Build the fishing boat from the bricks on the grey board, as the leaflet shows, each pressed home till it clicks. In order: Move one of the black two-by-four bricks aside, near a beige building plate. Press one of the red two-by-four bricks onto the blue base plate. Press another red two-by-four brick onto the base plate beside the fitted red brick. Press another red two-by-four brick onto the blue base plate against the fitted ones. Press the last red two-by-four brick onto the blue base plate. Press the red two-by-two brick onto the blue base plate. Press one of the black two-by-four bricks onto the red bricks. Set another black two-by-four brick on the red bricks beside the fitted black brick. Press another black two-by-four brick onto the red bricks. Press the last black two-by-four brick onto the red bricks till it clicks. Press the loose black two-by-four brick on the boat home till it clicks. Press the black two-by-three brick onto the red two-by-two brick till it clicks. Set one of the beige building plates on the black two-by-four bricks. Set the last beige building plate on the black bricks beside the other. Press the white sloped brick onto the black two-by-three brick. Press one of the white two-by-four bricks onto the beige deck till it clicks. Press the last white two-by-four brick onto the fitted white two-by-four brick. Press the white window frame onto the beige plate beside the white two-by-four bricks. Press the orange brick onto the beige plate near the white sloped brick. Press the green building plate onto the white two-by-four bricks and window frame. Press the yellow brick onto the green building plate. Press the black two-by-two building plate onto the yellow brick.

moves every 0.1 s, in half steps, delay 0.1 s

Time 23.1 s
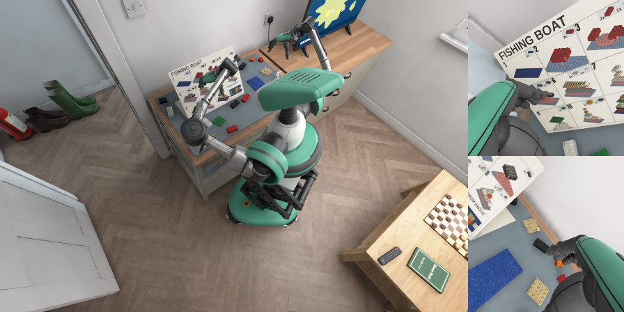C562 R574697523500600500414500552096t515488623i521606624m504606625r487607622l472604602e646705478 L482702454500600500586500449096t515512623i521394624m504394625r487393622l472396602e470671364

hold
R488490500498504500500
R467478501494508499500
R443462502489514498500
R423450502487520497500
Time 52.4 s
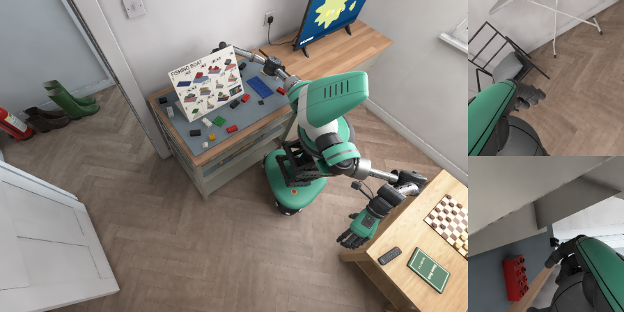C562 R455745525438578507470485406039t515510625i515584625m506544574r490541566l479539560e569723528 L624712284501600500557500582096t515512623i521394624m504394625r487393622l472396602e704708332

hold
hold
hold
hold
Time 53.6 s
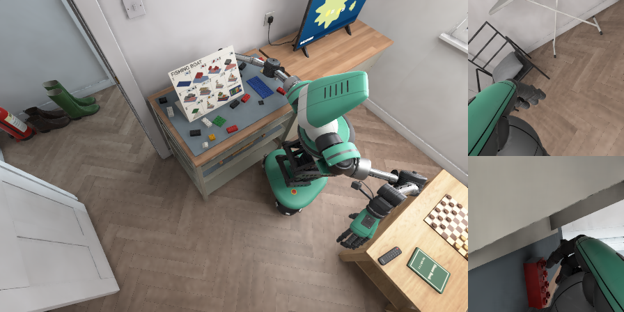C562 R455756524437577506472484405039t514510624i515584625m506544574r490541566l479539560e570726529 L624712284501600500557500582096t515512623i521394624m504394625r487393622l472396602e704708332

R500508500
R498508500t502499500
Rt503499500
Rt503503500i500497500
Rt503509500i500491500
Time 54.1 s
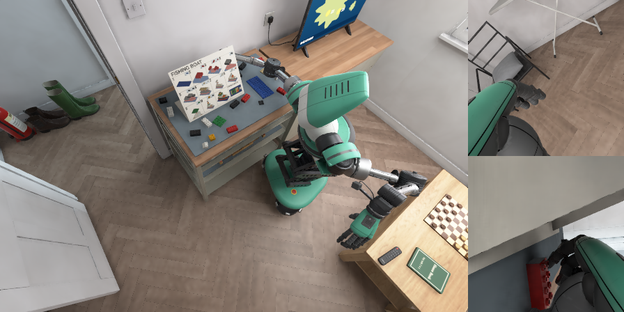C562 R455756524437577506472485405039t513510624i515583625m506544574r490541566l479539560e570726529 L624712284501600500557500582096t515512623i521394624m504394625r487393622l472396602e704708332

Rt502512500i500488500
Ri500488500
Rt503510500i500488500
Rt503510500i500488500
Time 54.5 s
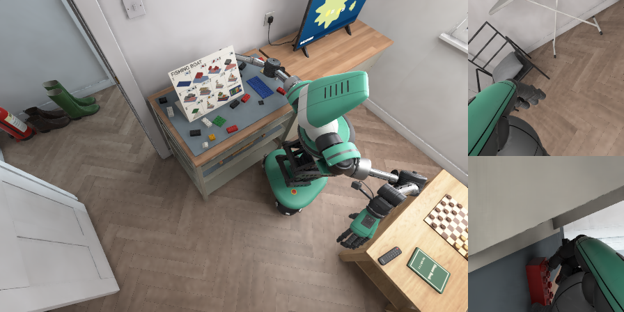C562 R455756524437577506472485405022t511519624i515568626m506544574r490541566l479539560e570726529 L624712284501600500557500582096t515512623i521394624m504394625r487393622l472396602e704708332

Rt504511500i500495500
Rt504503500i501498499m500500499
Rt504507498i501493497m500500497r500500498l500500498
Rt504511497i502488496r500500497l501500497
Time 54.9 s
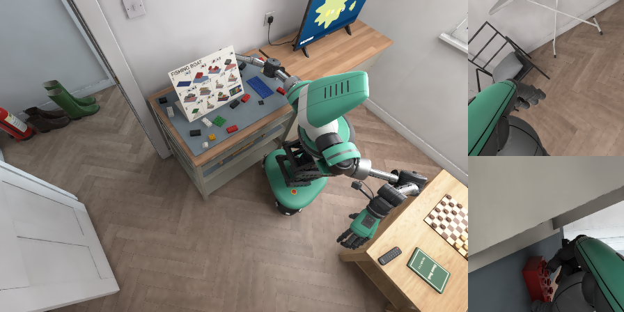C562 R455756524437577506472485405020t512520624i515565625m506544573r490541565l479539559e570726529 L624712284501600500557500583096t515512623i521394624m504394625r487393622l472396602e704708332

R500502498t504512497m500500497
R500494500t504515498i501489498m500500497r500500497l501501497
R500484500m500500497r500500497
R500466500t503512498i501491498m500500497l500500498
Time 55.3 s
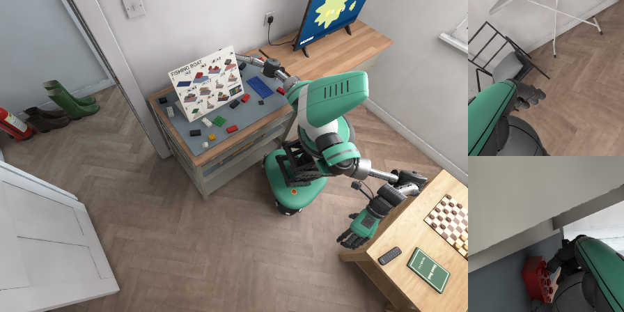C562 R454755524437578506472485405018t513521624i515565625m507544569r491541561l479540555e570726529 L624712284501600500556500583096t515512623i521394624m504394625r487393622l472396602e704708332

R502454500t501507499i501494498m500500497r499500497l500500498
R502466500t501505499i501495498m500500497l500500498
Ri501495499r500501498
Rt500506499r500502499l500501499
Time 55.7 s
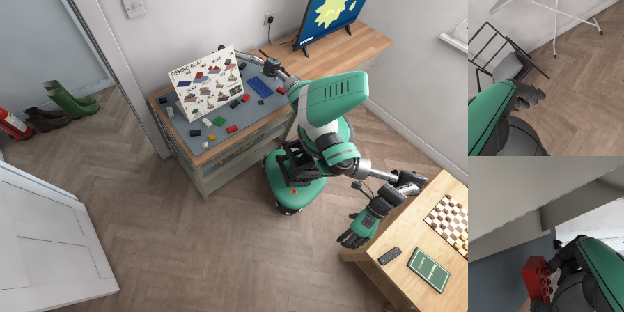C562 R455749524437578506472485405019t514521624i515565625m507544566r490541558l479540553e569725529 L624712284501600500556500583096t515512623i521394624m504394625r487393622l472396602e704708332

Rl500501500
R502496500
R507478505500500498500
R517456515499500496500
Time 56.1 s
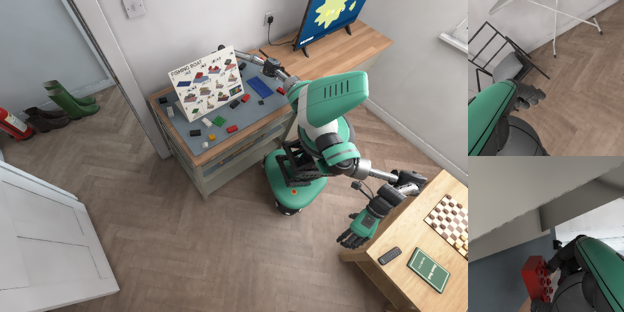C562 R456746525438578506472485405019t513521624i516566626m507544566r490542558l478541553e569724529 L624712284501600500557500582096t515512623i521394624m504394625r487393622l472396602e704708332

R539438529500498492500
R558428541500498488500
R573424554497500484500i500493498r500500501
R582428561497500484500t501508499i501492498r499500500
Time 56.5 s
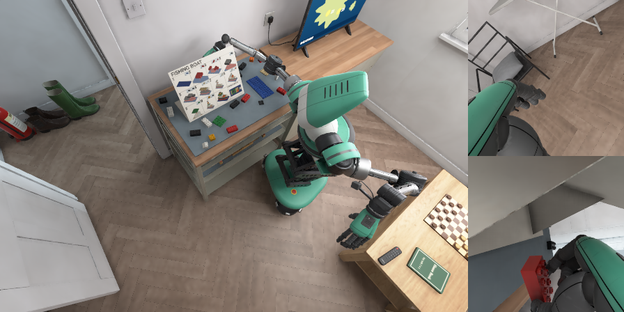C562 R466733533444583505472486405019t513521624i515565625m507544566r490542558l478541553e572720531 L624712284501600500557500583096t515512623i521394624m504394625r487393622l472396602e704708332

R590442569499498484500t501509499i501491498m500501499r500500499l500500499
R597458572498498482500t501511498i502490497m500501498r500501498
R601474575498498482500t500512498i501489497l500500498
R605486574498498482500t501513497i502488496
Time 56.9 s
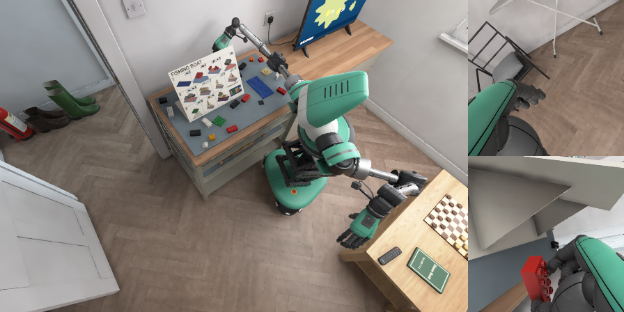C562 R487723549454589503471489405019t512521624i516564625m507545564r490543557l478541552e577716533 L624712284501600500557500582096t515512623i521394624m504394625r487393622l472396602e704708332

R611494563499498484500i501489497m500500499l500501499
R615498543501500484500r500500499e579488528
R620496508501500484500e610488528
R619496471499498484500e627490521
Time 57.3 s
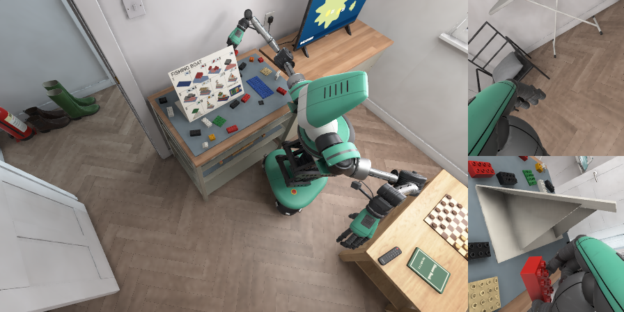C562 R512722558464593504470492405019t512521624i515564625m507545563r490543556l478542551e594713538 L624712284501600500557500583096t515512623i521394624m504394625r487393622l472396602e704708332

R607498437498498482500e623486511
R592500413496498482500e610492500
R581502399496498482500
R571502391496498482500
